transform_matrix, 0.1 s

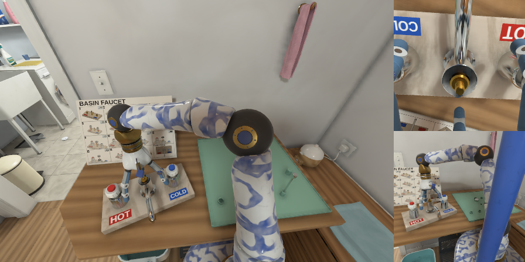R 353 281 96, -17 -5 -99, 18 98 -8, 138, tips 0 -77 148, 67 38 148, -67 38 148. Base. Camera 25 139 571, 77 -11 -62, -14 -99 0
matrix: -0.969 0.183 -0.165 0.353 0.193 0.980 -0.048 0.281 0.153 -0.079 -0.985 0.096; gripper: 0.138; thumb: 0.000 -0.077 0.148; index: 0.067 0.038 0.148; middle: -0.067 0.038 0.148
base: 0.000 0.000 0.000

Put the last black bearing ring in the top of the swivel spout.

gripper: 0.142; thumb: 0.000 -0.082 0.147; index: 0.071 0.041 0.147; middle: -0.071 0.041 0.147
